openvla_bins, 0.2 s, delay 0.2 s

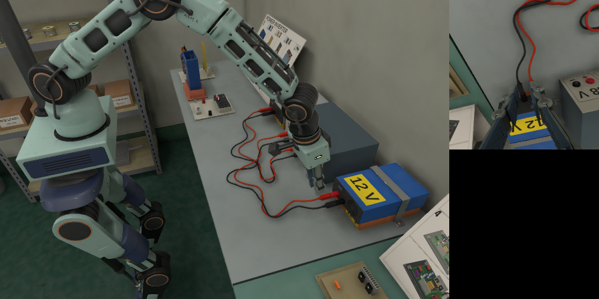R 251 96 819, 32 70 64, -26 -59 77, 22. Base. Camera 731, -7 -78 -63

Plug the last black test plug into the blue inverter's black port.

99 109 123 128 128 128 41 128 128 128
